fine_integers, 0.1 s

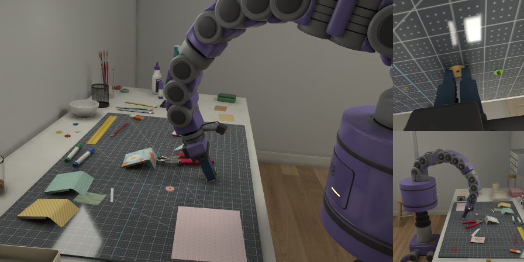R 446 -222 23, -45 -1 -89, 2 -100 0, 10. Base. Camera 436 741 524, 6 -93 -35, -99 -9 7
44601,-22155,2327,30542,314,-7209,964,0,0,0

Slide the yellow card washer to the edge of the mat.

44405,-22133,1986,30557,321,-7164,982,-1,-7,1
